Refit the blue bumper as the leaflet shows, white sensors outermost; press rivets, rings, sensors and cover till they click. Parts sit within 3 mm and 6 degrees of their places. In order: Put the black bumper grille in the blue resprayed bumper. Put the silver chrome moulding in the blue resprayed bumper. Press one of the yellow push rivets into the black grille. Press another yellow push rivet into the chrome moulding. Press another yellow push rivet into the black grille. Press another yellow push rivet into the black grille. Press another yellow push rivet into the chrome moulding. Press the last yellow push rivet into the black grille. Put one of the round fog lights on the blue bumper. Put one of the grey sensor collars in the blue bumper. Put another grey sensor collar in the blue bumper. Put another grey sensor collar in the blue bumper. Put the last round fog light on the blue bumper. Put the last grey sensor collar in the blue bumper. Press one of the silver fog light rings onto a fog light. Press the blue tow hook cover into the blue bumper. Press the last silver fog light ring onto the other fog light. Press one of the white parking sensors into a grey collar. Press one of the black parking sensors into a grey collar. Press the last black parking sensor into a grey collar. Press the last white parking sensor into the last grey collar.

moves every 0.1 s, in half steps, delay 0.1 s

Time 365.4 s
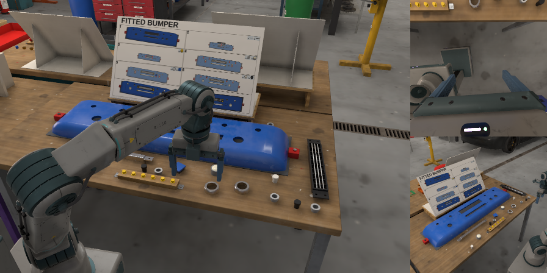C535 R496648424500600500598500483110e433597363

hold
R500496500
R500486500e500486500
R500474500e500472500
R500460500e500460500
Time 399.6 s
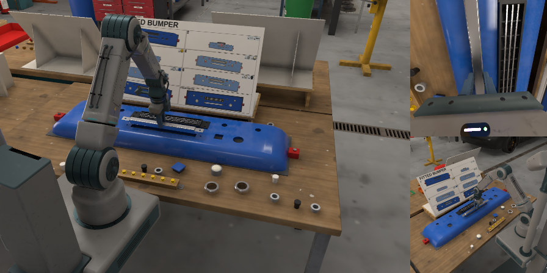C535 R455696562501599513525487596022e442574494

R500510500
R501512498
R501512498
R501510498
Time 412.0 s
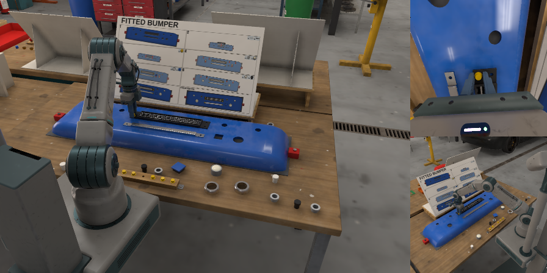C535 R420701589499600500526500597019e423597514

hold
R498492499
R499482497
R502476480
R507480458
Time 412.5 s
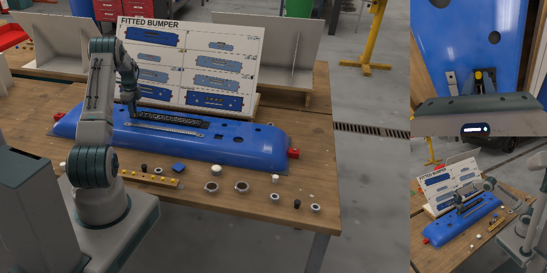C535 R420699589499600500526500597019e423596513

R512484431
R515490408
R516494394
R518498391
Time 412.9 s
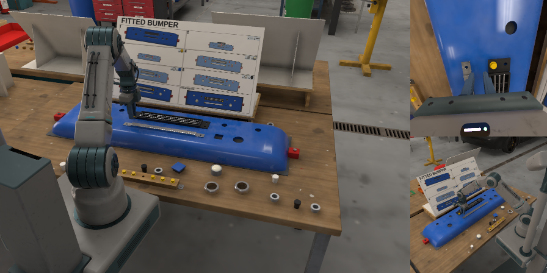C535 R422696576499600501526500597019e424584505

R516502390
R518504391
R517504392
R517506392
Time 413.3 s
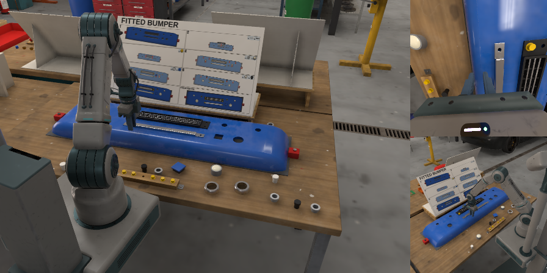C535 R425696553499600501525499597019e426572494

R516508390
R518510391
R517512392
R515512396
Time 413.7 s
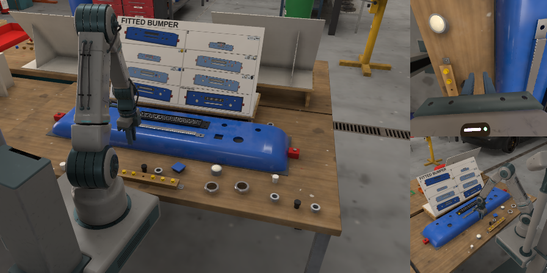C535 R428698530500600501525499597019e428564484

R513514404
R513516416
R512520433498502499500
R509522452
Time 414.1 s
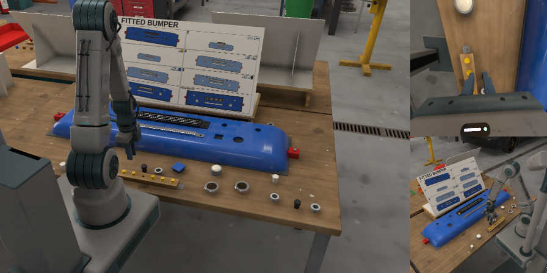C535 R431700512499600501525499597019e430560477

R502522471
R502518488
R501512498
hold
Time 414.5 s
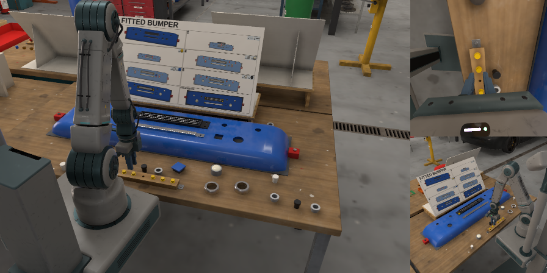C535 R432705503500600500526500597019e431562479

hold
hold
hold
R500508500500498500506
R500518500
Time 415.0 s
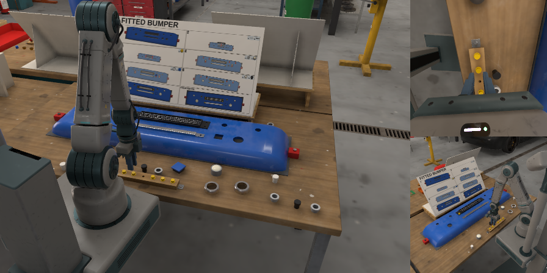C535 R432706503500600500526500597019e431562480

R500530500
R499538502
R498532499
R498522499
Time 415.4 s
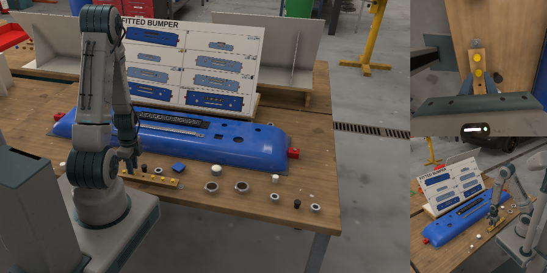C535 R432711503500600500525500597025e431567487

hold
hold
hold
hold
R500500500499500502474
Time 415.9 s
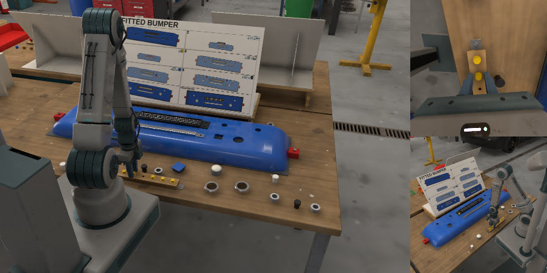C535 R432714503500600500525500597025e431569489

hold
hold
hold
hold
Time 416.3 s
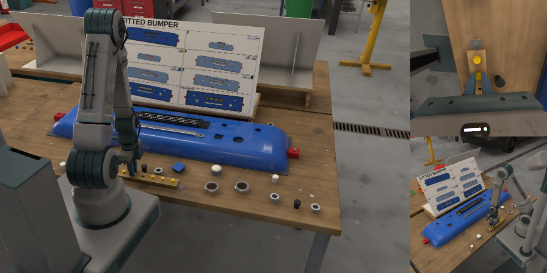C535 R432714503499600500525501597012e432569489

hold
R501488498
R500476500
R500464509
R494462522
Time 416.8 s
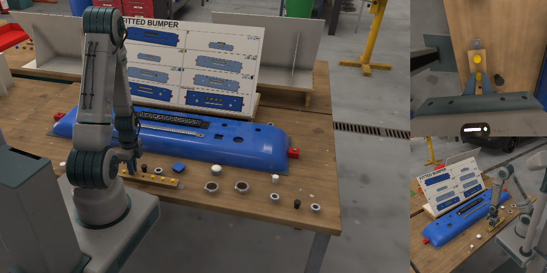C535 R432713503499600500525501597012e432567487

R487462552e479482477
R479466578e474494492
R475468596501500498500
R474470603
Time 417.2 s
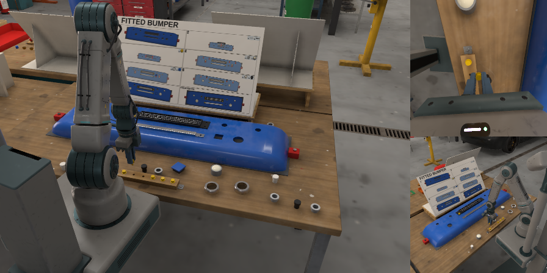C535 R430704513499600500525501597012e429563482

R473470604
R474472607
R474474607
R472476606
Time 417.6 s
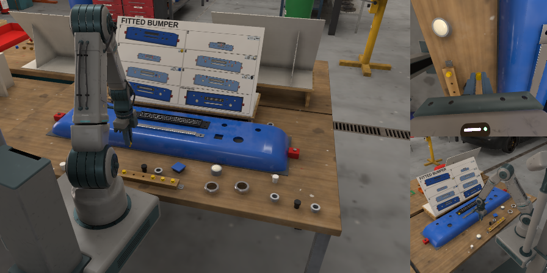C535 R424698535500600500525500597012e425566486

R472478606
R475480605
R476486595
R479490582
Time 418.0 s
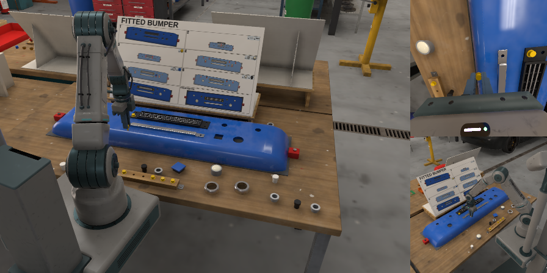C535 R419693557500600500526500597012e422573494

R483500566
R489510549
R495516525
R498514508
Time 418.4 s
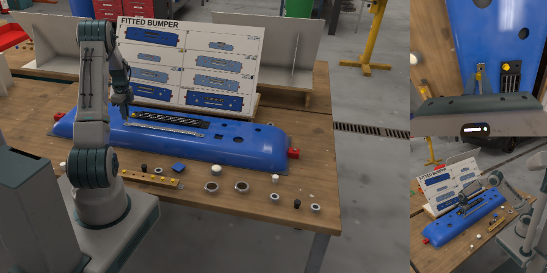C535 R415693571500600500526500597012e421581502

R500508500
hold
hold
hold
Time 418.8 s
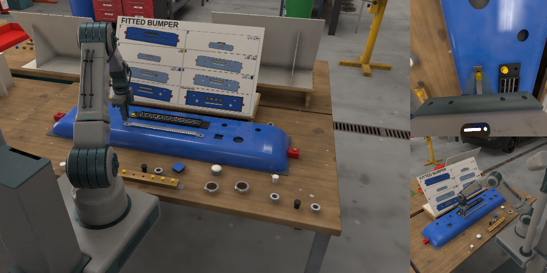C535 R415695572500600500526500597012e420582503

hold
R500502500
R500506500
R500510500
R500510500
R500510500
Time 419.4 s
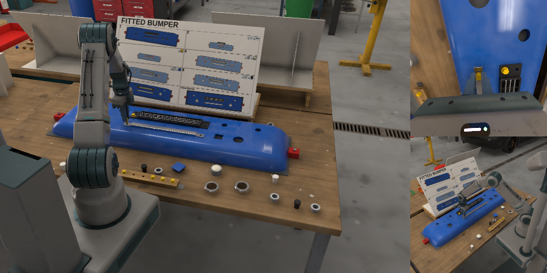C535 R415696572500600500526500597012e420583504

R500512500
R500512500
R500512500
R500512500
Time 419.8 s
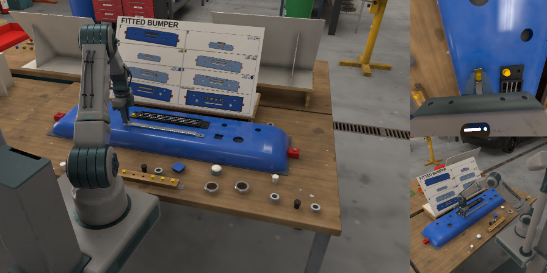C535 R415698572500600500526500597012e420584505

R500512500
R500512500
R500512500
R500518500
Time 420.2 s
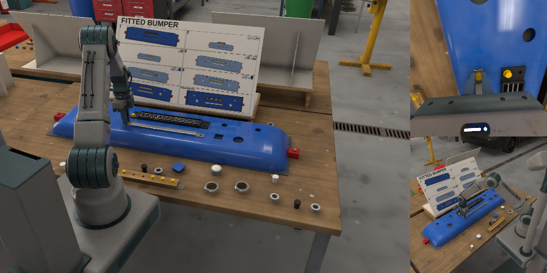C535 R415700573500600500526500597012e420585506

R500522500500500500500
R500526500
R501502503
hold
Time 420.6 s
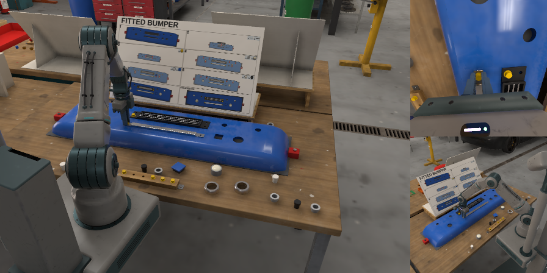C535 R415700572500600501526499597012e420585506

hold
hold
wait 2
R500500500500500500500
hold
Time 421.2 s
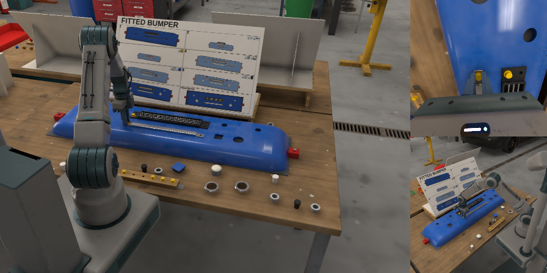C535 R415700572500600500526500597012e420585506

hold
hold
R500500500500500500510
R500500500500500500507
hold
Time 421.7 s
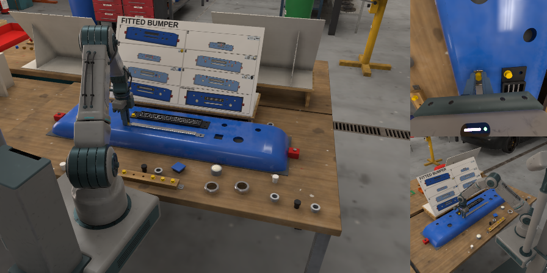C535 R415700573500600500526500597023e420585506

R500492500
R501480498
R504476481
R507480456
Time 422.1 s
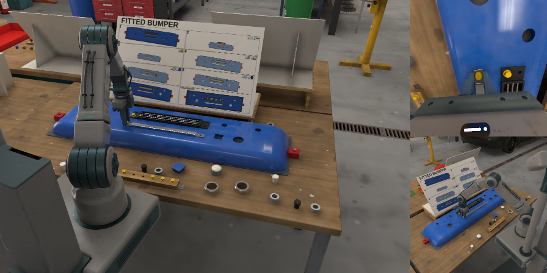C535 R415699572500600500526500597019e420584505

R510490430
R511498407
R514506393
R516508387
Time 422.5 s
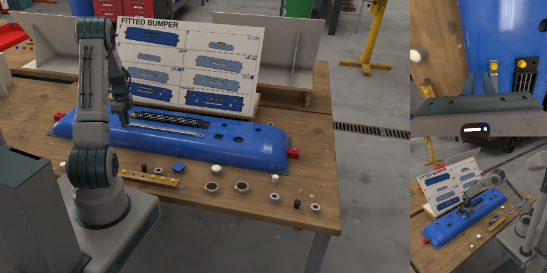C535 R416696559500600500525500597019e422576497

R514512386
R513514388500500500500
R512514390
R514514391
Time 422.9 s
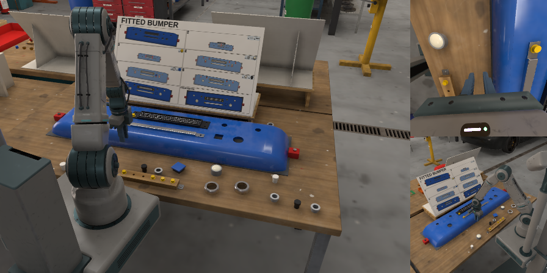C535 R419699535500600501525499597019e423567487

R514516398
R513514408
R510512425
R507512439
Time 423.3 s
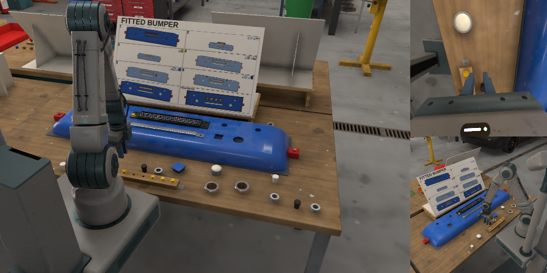C535 R421702516500600501525499597019e424562480

R506512462
R502514485
R501512498
hold
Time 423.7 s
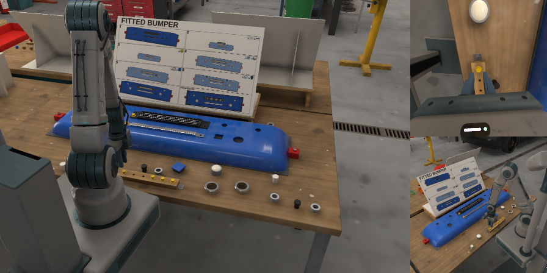C535 R423705505500600501525499597019e424562480

hold
R500500500
hold
hold
R500500500500500500506
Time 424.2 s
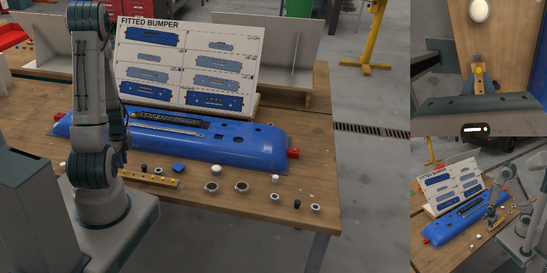C535 R423705506500600501525500597019e424562481

R500508500
R500518500499500502500
R500530500
R500538500
